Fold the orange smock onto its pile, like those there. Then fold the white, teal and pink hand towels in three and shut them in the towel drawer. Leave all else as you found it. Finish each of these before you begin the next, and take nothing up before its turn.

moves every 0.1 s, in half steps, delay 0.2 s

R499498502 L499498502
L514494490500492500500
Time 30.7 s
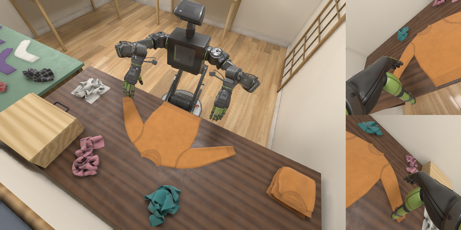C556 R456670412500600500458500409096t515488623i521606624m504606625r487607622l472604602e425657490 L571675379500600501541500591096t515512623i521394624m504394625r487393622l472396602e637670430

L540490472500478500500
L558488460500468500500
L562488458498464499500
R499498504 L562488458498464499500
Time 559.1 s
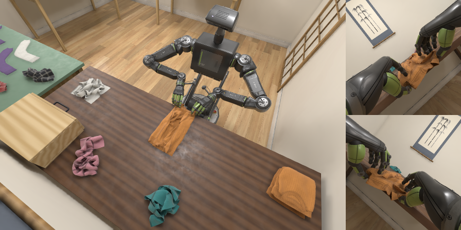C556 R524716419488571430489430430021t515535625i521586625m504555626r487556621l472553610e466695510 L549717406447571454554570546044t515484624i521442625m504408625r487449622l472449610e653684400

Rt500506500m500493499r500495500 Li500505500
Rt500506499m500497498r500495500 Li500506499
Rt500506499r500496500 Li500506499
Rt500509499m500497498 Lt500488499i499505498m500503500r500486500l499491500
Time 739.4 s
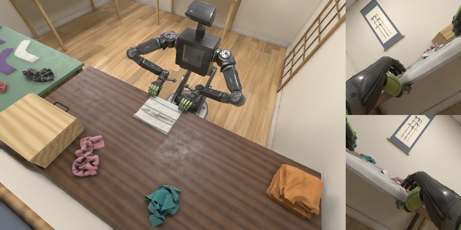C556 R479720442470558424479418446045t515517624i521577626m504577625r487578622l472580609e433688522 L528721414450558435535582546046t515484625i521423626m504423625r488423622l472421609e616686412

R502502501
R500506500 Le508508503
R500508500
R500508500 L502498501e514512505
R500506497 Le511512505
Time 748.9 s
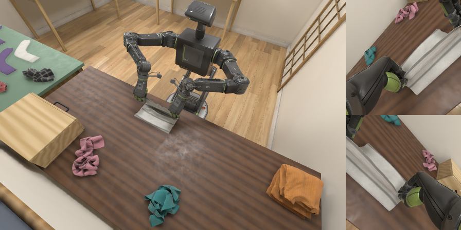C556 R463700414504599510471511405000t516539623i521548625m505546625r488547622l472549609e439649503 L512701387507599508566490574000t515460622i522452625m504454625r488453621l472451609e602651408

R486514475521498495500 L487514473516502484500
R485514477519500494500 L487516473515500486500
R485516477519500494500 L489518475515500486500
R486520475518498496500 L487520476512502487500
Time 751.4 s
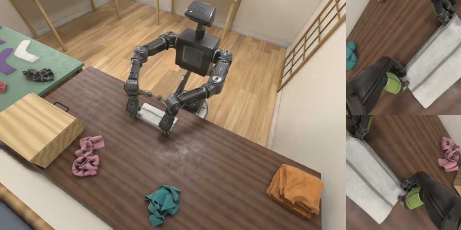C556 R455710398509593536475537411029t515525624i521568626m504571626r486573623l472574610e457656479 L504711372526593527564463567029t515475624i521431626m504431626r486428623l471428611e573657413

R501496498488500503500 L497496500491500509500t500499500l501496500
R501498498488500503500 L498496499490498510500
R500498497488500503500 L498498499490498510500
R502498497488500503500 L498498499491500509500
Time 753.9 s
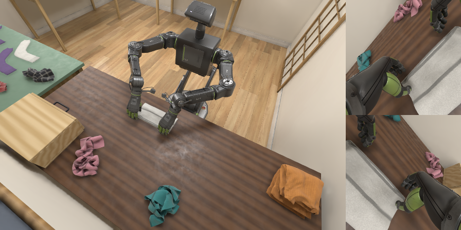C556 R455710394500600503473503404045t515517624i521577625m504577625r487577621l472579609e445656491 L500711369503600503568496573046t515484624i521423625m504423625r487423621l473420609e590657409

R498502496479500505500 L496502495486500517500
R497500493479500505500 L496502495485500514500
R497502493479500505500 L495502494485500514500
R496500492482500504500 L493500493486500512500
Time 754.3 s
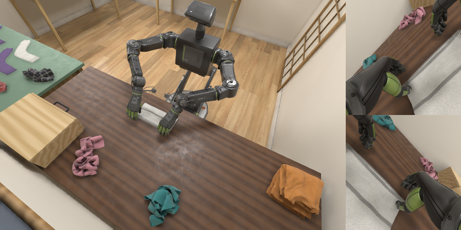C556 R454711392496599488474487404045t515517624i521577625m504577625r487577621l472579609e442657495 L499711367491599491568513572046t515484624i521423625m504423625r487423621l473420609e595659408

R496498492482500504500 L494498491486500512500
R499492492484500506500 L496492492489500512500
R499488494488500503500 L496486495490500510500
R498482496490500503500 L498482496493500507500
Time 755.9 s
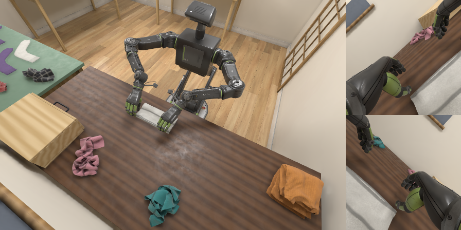C556 R454698391490593465475463410045t515517624i521577625m504577625r487577621l472579609e438655502 L498699366475593474564536567046t515484624i521423625m504423625r487423621l473420609e602657408

R504478508497500500500 L505476511499500502500
R504482508 L504482508
hold
hold
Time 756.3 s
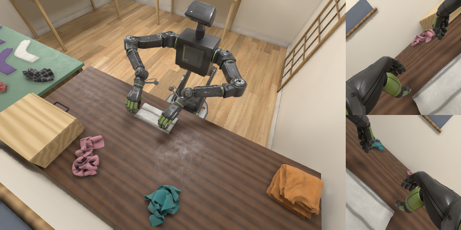C556 R455694392490593463475462411045t515517624i521577625m504577625r487577621l472579609e437654504 L498694368474593473564538567046t515484624i521423625m504423625r487423621l473420609e604655408

hold
hold
R502496501 B501500500
B507496500
B519490500
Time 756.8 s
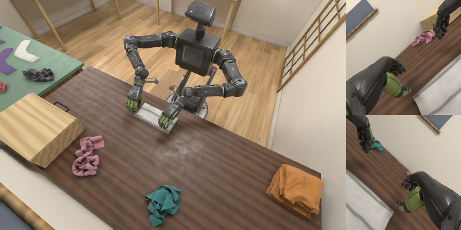C556 R455693392490593463475462411045t515517624i521577625m504577625r487577621l472579609e437654504 L499694368474593473564537567046t515484624i521423625m504423625r487423621l473420609e604655408

R496502499 B532484500
B543478500
B548475500
B550474500
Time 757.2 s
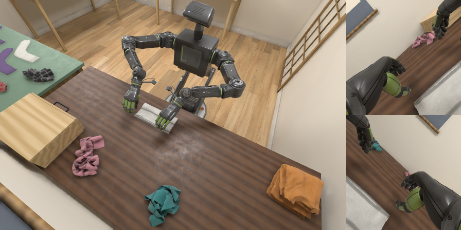C556 R449692388489592463476461411045t515517624i521577625m504577625r487577621l472579609e431654499 L493693364473592473564538567046t515484624i521423625m504423625r487423621l473420609e597655403

B546477500
B538481500
B527486500
L508492506 B514493500
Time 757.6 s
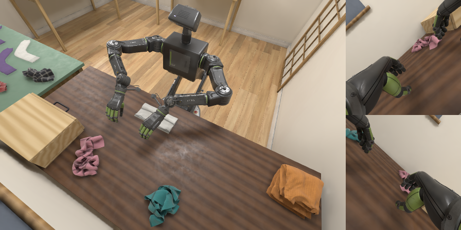C556 R426694373490593464475462411045t515517624i521577625m504577625r487577621l472579609e407653484 L469694349474593473564537567046t515484624i521423625m504423625r487423621l473420609e574655388

hold
hold
hold
hold
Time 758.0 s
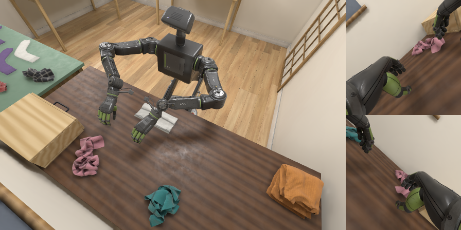C556 R421693370490593463475462411045t515517624i521577625m504577625r487577621l472579609e404653482 L465694346474593473564537567046t515484624i521423625m504423625r487423621l473420609e571655385

hold
hold
hold
hold
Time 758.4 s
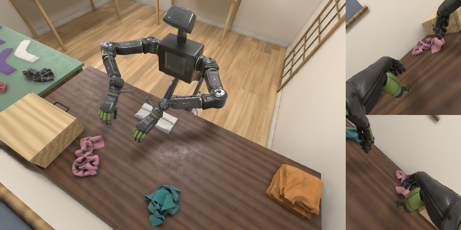C556 R421693370490593464475462411045t515517624i521577625m504577625r487577621l472579609e404654482 L465694346474593473564537567046t515484624i521423625m504423625r487423621l473420609e570655386

hold
R498498503t500502500i500499500m500499500r500499500l500498500
R476494517496502502500t500506500i500495500m500495500r500495500l500495500 L507498505501500498500
R454490533493506503500l500495500 L513498509502500497500
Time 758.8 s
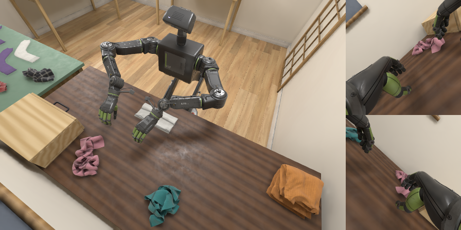C556 R421693370490592463475462411045t515517624i521577625m504577625r487577621l472579609e404654482 L465694346474593473564538567046t515484624i521423625m504423625r487423621l473420609e570655386

R444486541490508503500i500498500m500499500 L518496513502500497500
R444486541490506503500t501514497i500493498m500496499 L517496514502500497500
R442488540490506503500t500503500i500497500m500498500e482506549 L516496512504500498500
R443488538490508503500t501510498i500493499m500495499e485502548 L516496509504500498500
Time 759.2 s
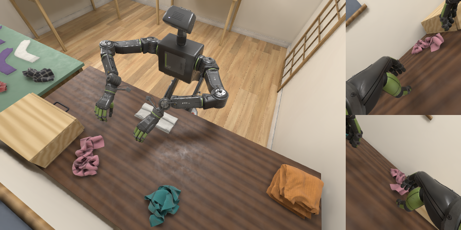C556 R412691377486590459473457414036t515522624i521573625m504573625r487572621l472575609e399656492 L468694348476594475564535568046t515484624i521423625m504423625r487423621l473420609e573655386

R443488538490508503500t499493502i500503501m500501501 L517496510502500497500
R443488538490506503500 L516498512502500497500
R443488538490506503500 L517498510502500497500
R443488538492508504500 L517496510504500498500
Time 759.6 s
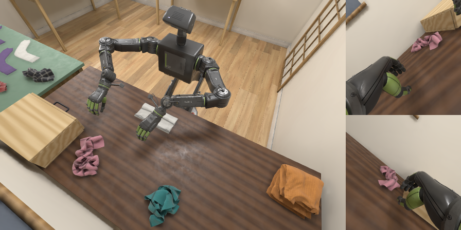C556 R400689384482587454469451418023t516530623i521567625m504569625r487572621l472574609e397656500 L471693350477595477565533569046t515484624i521423625m504423625r487423621l473420609e575654386

R443488538492508504500 L516496512505500496500
R442490537490506503500 L518496513
R436494538490506503500 L519496511502500497500
R434498537492506504500e499506536 L519496511503500495500
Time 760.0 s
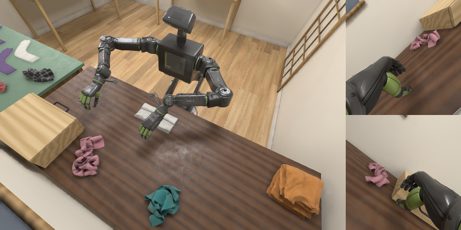C556 R387687391478583450467445423034t514523625i521571625m504572626r487572621l472574609e395659511 L474693352479596479566529569046t515484624i521423625m504423625r487423621l473420609e578653386

R431500534491504506500e500504532 L519496511503500495500
R430502533491504506500 L521498512505500496500
R430504533492504504500 L521498512504500498500
R431502534492504504500 L521496512504500498500
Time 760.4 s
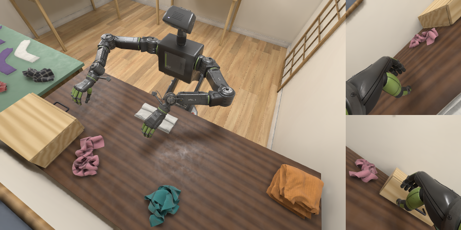C556 R370687400473579444466438429034t514523625i521571625m504572626r487572621l472574609e394662521 L479693355483597482567525570046t515484624i521423625m504423625r487423621l473420609e581652387

R431502534492506504500 L520496514503500495500
R431502534492506504500 L521496512503500495500e512488504
R435504529491504506500 L522498514505500496500
R440506521492504504500 L527496514505500496500
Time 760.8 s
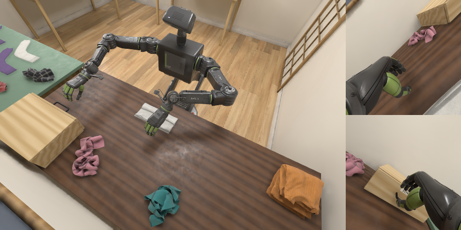C556 R354688407468574441465433434034t514523625i521572625m504572626r487572621l472574609e395664526 L483693357485598484567521571046t515484624i521423625m504423625r487423621l473420609e584651388

R457514506496504502500 L535496520506500495500
R471518492 L541496525507500493500
R483522483499500502500 L545496527509500491500
R488520479 L545496527509500491500
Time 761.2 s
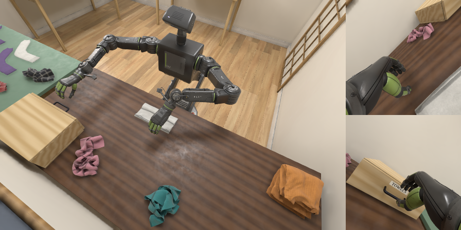C556 R343690411465571439465430438034t514523625i521572625m504572626r487572621l472574609e395667526 L488692361488599488568517572046t515484624i521423625m504423625r487423621l473420609e588650389

R495514487 L529496518505500493500
hold
hold
hold
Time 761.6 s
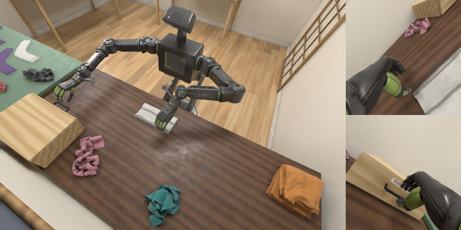C556 R340695407465571439465429438034t514523625i521572625m504572626r487572621l472574609e395671521 L496692366494600493568509572046t515484624i521423625m504423625r487423621l473420609e593649390

hold
R503496500
R504494498 L503498500
L504498498
hold
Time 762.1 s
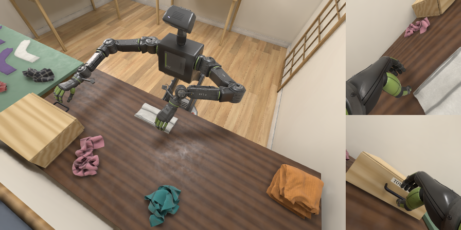C556 R340694407465571439465429438034t514523625i521572625m504572626r487572621l472574609e395671521 L496692366494600493568509572046t515484624i521423625m504423625r487423621l473420609e593649390

R503496500
hold
hold
R500500500
R500502497
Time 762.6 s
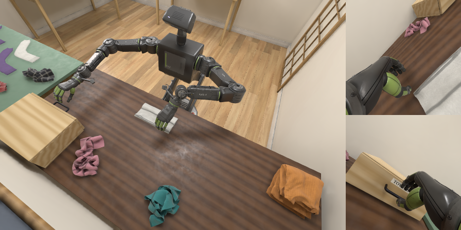C556 R340694406465571439465429438034t514523625i521572625m504572626r487572621l472574609e395671520 L496692365494600493568509572046t515484624i521423625m504423625r487423621l473420609e593649390

R499506494
R500506493
R500504493
R499504494
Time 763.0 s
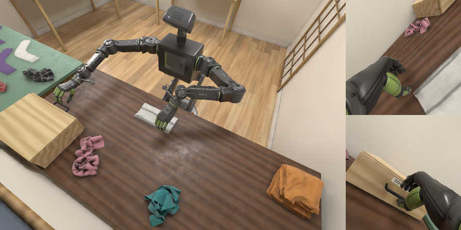C556 R339696405465571439465429438034t514523625i521572625m504572626r487572621l472574609e395671519 L496692365494600493568509572046t515484624i521423625m504423625r487423621l473420609e593649390

R499506494
R501506496
R501506496
R499506494
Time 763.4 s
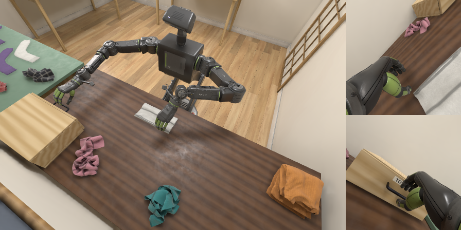C556 R339698404465571439465429438034t514523625i521572625m504572626r487572621l472574609e395673517 L496692365494600493568509572046t515484624i521423625m504423625r487423621l473420609e593649390

R499506494
R499504494
R499504494
R500506493498500499500
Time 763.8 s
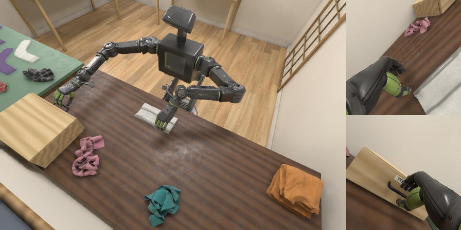C556 R338700402465571439465429438034t514523625i521572625m504572626r487572621l472574609e395675515 L496692365494600493568509572046t515484624i521423625m504423625r487423621l473420609e593649390

R500506493
R499506494
hold
hold
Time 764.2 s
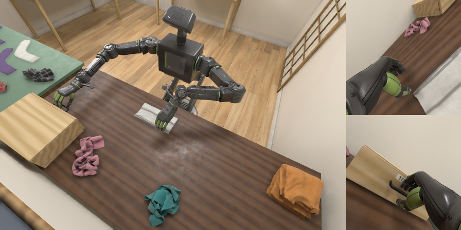C556 R337702401466571438465429439034t514523625i521572625m504572626r487572621l472574609e395677513 L496692365494600493568509572046t515484624i521423625m504423625r487423621l473420609e593649390

hold
hold
R502498501
hold
R502498501
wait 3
Rt501507500i500495500m500494500r500496500l500495500
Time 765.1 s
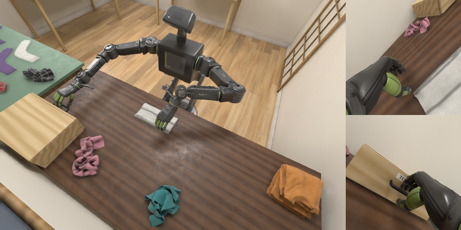C556 R337702401466571438465429439034t514523625i521572625m504572626r487572621l472574609e396677513 L496692365494600493568509572046t515484624i521423625m504423625r487423621l473420609e593649390

hold
Ri500495500m500494500r500496500l500495500
Rt500506500i500495500m500494500r500496500l500495500
Ri500495500m500494500r500496500l500495500
Rt500505500i500495500m500494500r500496500l500495500
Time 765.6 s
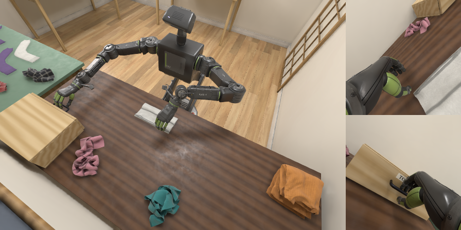C556 R337702401466571438465429439021t515530625i521566625m504565626r487567621l472569609e396677513 L496692365494600493568509572046t515484624i521423625m504423625r487423621l473420609e593649390

Rt500505500i500495500m500494500r500496500l500495500
Rt500506500i500495500m500494500r500496500l500495500
Rt500506500i500495500m500494500r500496500l500495500
Rt500506500i500494500m500494500r500496500l500495500
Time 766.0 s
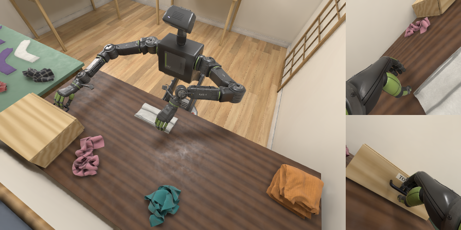C556 R337702401466571438465429439008t515536625i521560626m504557626r487562621l472562609e396677513 L496692365494600493568509572046t515484624i521423625m504423625r487423621l473420609e593649390

Rt500506499i500494500m500498499r500496500l500495500
Rt499503500r500496500l501495500
R503498502t501516494i500492497m501494497r500492500l501493500
Rt504531485i499484492m501489495r501496499l501498500
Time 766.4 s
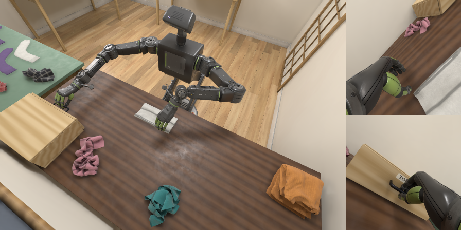C556 R337702401466571438465429439000t515540625i521556626m504554626r487559622l472557609e396677513 L496692365494600493568509572046t515484624i521423625m504423625r487423621l473420609e593649390

Rt506543474i498478488m501486493r501493497l501497499
Rt506541474r501492496l501496498
Rt506540475r501493497 L503498502
Rt506539476l501496499
